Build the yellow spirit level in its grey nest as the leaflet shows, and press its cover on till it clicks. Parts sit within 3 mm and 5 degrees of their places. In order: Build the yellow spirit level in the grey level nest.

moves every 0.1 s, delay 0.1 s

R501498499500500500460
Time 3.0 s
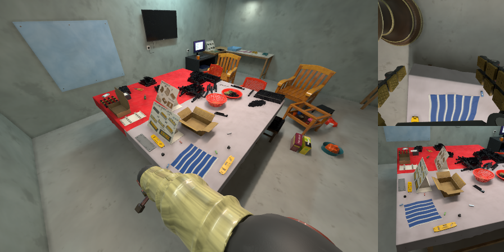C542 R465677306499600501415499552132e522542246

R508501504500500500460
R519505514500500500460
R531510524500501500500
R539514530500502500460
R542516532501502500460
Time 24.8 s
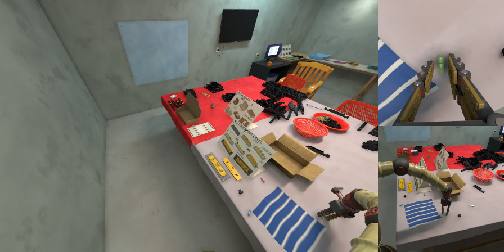C542 R712736308500600500599500488028e636606266

hold
hold
hold
hold
hold
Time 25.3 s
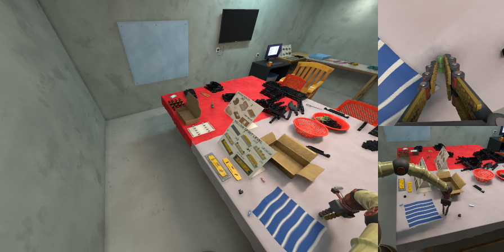C542 R712736308500600500599500488013e636606266

R499496499
R499489499
R498480500
R490471505500499500500
R480467511500497500500
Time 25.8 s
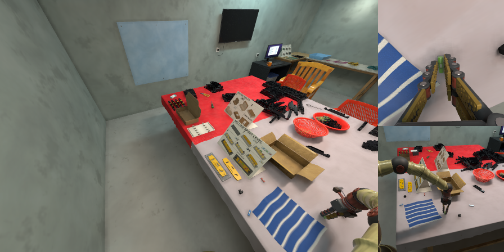C542 R712731308500600500599500488013e635603265

R467470519500496500500
R457477525499495501500
R452483528499495501500
R452484528500495501500
R452486527500495501500
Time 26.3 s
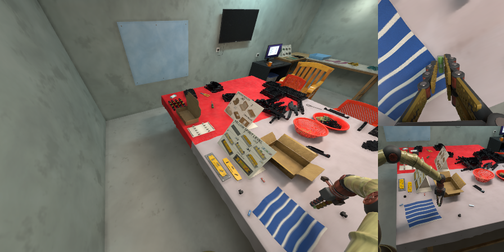C542 R693719319501600500600499496013e624589269

R452487527500495501500
R450488527500495501500
R449489526500495501500
R449490525500494500500
R449491524500494500500
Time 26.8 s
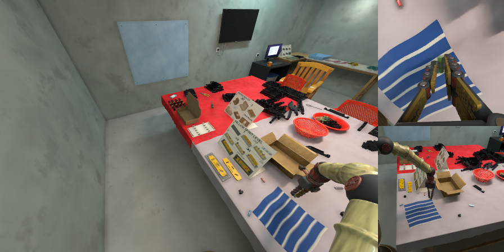C542 R668714333501600500600499505013e610579275

R448493522500495501500
R448494521501495501500
R448495520501495501500
R447496519500495501500
R447498519500495501500
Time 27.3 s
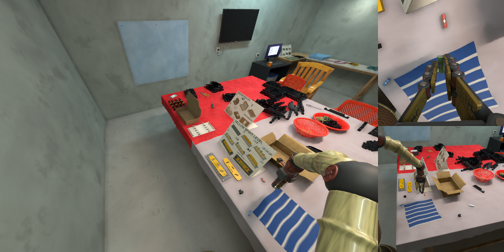C542 R641711345501600500599499515013e596572280

R447500520500495500500
R448500521500495500500
R449501522500495501500
R451503524501495501500
R452504526501494501500
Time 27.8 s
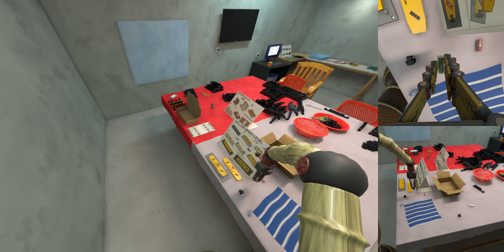C542 R614712357501600499597499524013e582570286

R453505529501494501500
R455506531500495501500
R456508532500495501500
R458508534501495501500
R459509534501495500500
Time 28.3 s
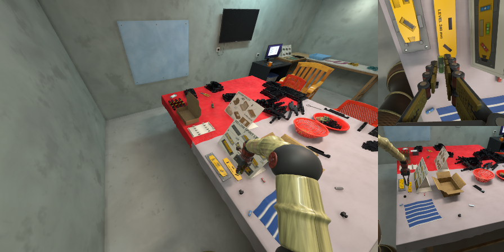C542 R590716373501600499594500534013e571576296

R460510535501495500500
R461511536501495500500
R462512535501495501500
R465513532501495501500
R471513527501496501500
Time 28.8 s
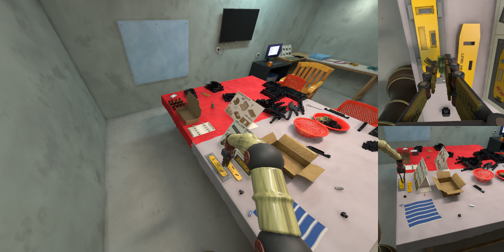C542 R570722392501600499591500542013e560588307

R481515517
R491514508
R497509501
hold
hold
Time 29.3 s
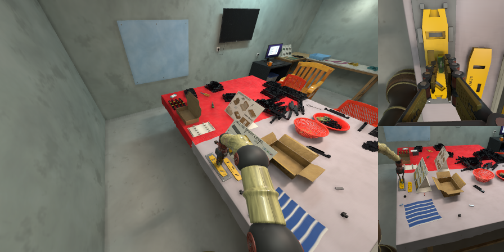C542 R562729398500600500590500545013e556597313

hold
hold
hold
R502498498
hold
R502498498
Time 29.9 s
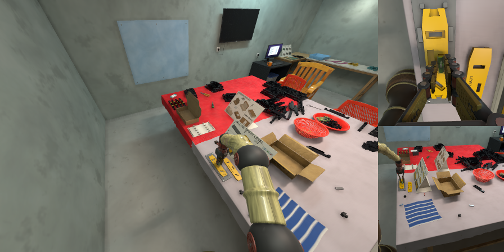C542 R563729398500600500590500544013e556597313

hold
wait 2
R500499499
R500501499
R500502499
R500503499
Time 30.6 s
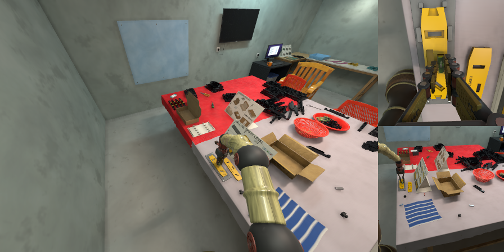C542 R563730398500600500590500544013e556598313

R501503499
R501503499
R500502499
R500502499
R500502499
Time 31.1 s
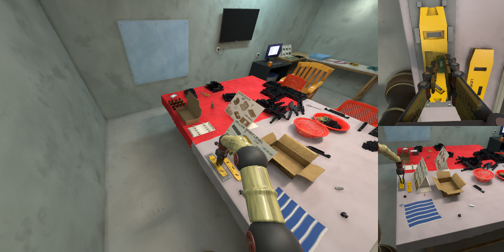C542 R563733398500600500590500544013e556600314

R500498498
hold
hold
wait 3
R501498499500500500510
R501498499500500500508
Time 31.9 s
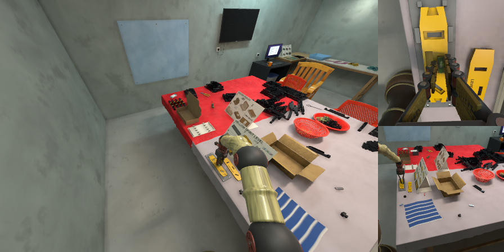C542 R563733398500600500590500544013e556600314

hold
hold
hold
hold
R500495499
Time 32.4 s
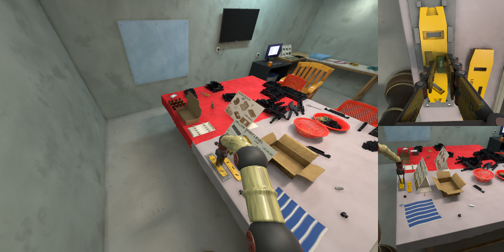C542 R563733398500600500590500544021e556600314

R500487499
R501478497501498500507
R506468492501490500500
R513465484500481500500
R521467477500471500500
